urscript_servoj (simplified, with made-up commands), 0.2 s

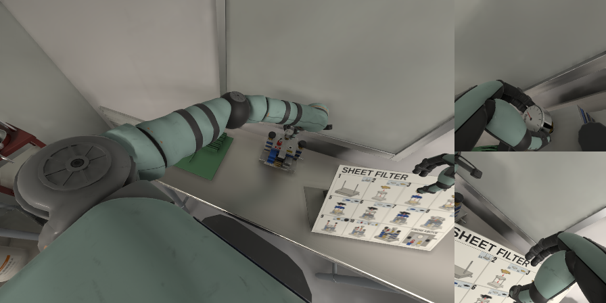R joints 95 87 -94 126 84 -68 88, 444 -270 336, 0 0 -100, 100 1 0, 43, tips 12 12 104, 18 67 105, 3 67 106. L joints 80 12 -85 47 78 -91 126, 611 56 166, 0 0 -100, -78 -63 0, 37, tips 14 -14 104, 18 -64 105, 3 -64 105. Torso joints 439. Base. Head 33 54. Camera 58 37 673, 50 32 -81, 54 -84 0
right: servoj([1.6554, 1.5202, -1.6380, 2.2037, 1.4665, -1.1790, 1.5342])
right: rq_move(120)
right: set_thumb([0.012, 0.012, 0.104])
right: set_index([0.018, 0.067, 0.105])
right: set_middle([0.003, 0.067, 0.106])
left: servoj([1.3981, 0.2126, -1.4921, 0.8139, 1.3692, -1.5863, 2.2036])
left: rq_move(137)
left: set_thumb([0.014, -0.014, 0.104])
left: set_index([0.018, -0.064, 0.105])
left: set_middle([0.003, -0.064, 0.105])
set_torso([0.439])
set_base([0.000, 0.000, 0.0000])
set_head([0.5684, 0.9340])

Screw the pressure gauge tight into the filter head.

right: servoj([1.6533, 1.5171, -1.6390, 2.2048, 1.4613, -1.1795, 1.5398])
right: set_thumb([0.013, 0.011, 0.104])
right: set_middle([0.003, 0.067, 0.105])
left: servoj([1.3818, 0.3552, -1.5246, 1.0268, 1.2567, -1.3541, 1.9251])
left: rq_move(188)
left: set_thumb([0.013, -0.030, 0.102])
left: set_index([0.018, -0.054, 0.104])
left: set_middle([0.003, -0.058, 0.104])
set_torso([0.441])
set_base([0.000, 0.000, -0.0003])
set_head([0.5667, 0.9340])
